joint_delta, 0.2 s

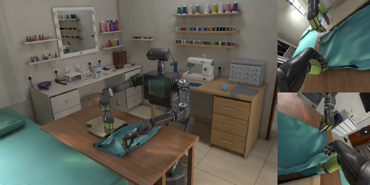R joints 77 27 -71 75 82 -60 -20, 604 -60 865, 10 -3 -99, 48 88 3, 41, tips 15 18 124, 21 75 125, 4 75 125, -12 76 122, -28 78 110. L joints 77 30 -79 56 112 -53 -59, 643 134 819, 14 -11 -98, -34 93 -15, 0, tips 15 -40 125, 21 -52 126, 3 -49 126, -12 -47 122, -28 -49 109. Torso joints 323. Base. Camera 1533 998 1644, -72 -60 -34, -62 78 -5

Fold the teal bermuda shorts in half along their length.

R507456502420504501461501t500500500i500500500m500500500r500500500l500500500 L500500500501500500500500t504470485i498517493m502509495r500500500l500500500 B500500500
